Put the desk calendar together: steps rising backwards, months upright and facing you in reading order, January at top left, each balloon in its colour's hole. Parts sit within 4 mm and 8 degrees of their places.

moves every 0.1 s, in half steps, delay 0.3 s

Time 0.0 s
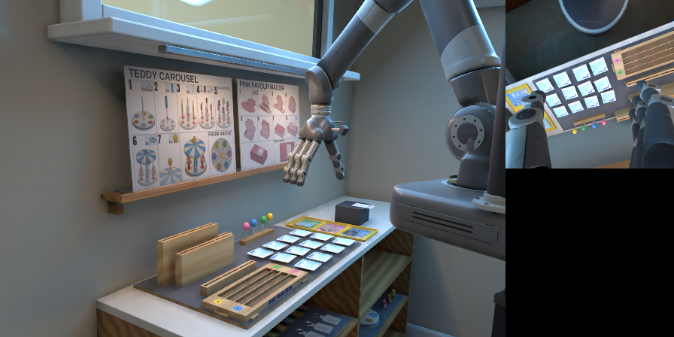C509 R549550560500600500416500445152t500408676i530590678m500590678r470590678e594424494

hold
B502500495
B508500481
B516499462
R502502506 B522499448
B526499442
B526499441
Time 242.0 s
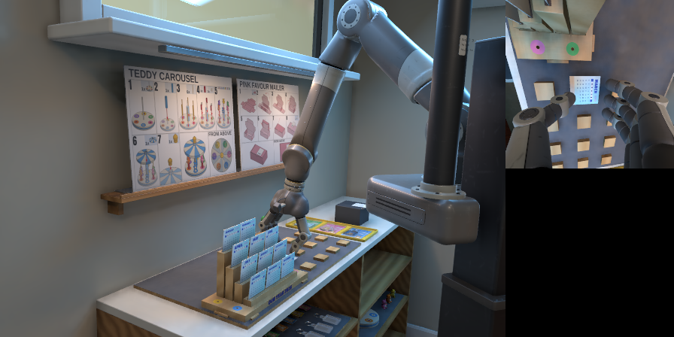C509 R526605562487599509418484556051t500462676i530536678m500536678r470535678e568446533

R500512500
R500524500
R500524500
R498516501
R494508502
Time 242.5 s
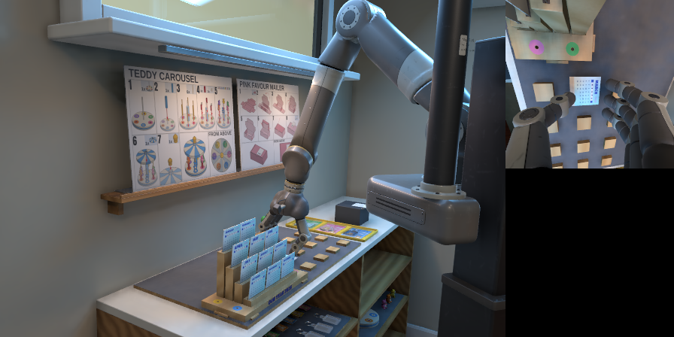C509 R526607562487599509418484556051t500462676i530536678m500536678r470535678e566448534

R492504506
R493504505
R496506502
R498504501
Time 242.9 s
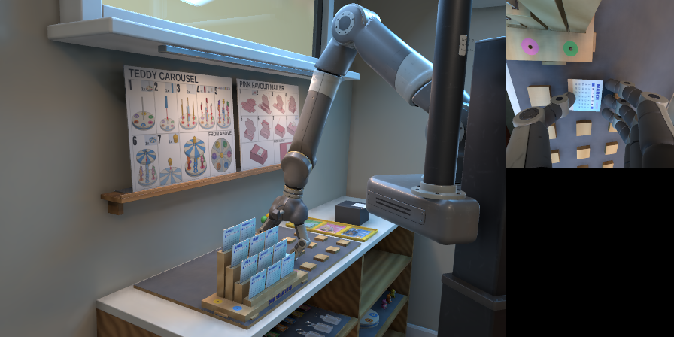C509 R525610563487599509418484556051t500462676i530536678m500536678r470535678e565450535

hold
hold
R502502499i500491500m500491500r500491500
R504502498501500502500i500488500m500488500r500488500
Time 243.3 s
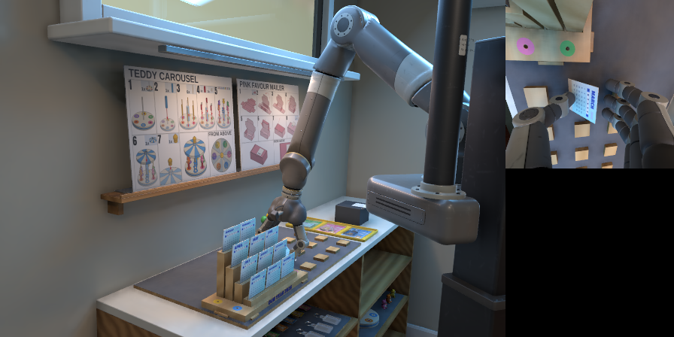C509 R525610563487599509418485556051t500462676i530536678m500536678r470535678e564451535

R505502496502500504500i500488500m500488500r500488500
R507500495t500501500i500497500m500497500r500497500
R507500495502500504500t500504499i500502499m500502499r500502499
R506500498t500509499i500499499m500499499r500499499
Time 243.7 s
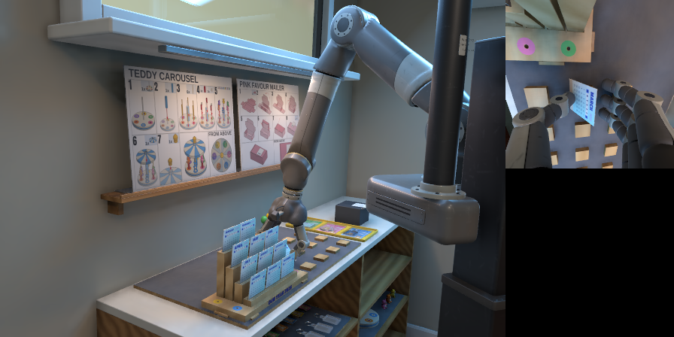C509 R525611563486599509419483556041t500462676i530525678m500526678r470525678e564451535

R507500497503500501500t500509499
R507500497503500501500t500501501i500498501m500498501r500498501
R505500496502500504500t500507501i500496501m500497501r500497501
R507498495t500510501m500496501r500496501
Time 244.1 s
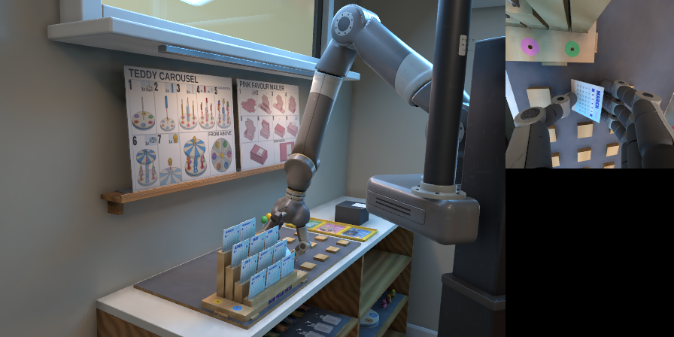C509 R527611562485598511419481555033t500468675i530524677m500525677r470524677e564450534

R507496495500500500500t500512500i500494500m500495500r500495500
R508492494498500496500t500508500i500494500m500494500r500494500
R510486493t500506500i500495500m500494500r500494500
R512478493498500496500t500502499i500498499m500498499r500498499
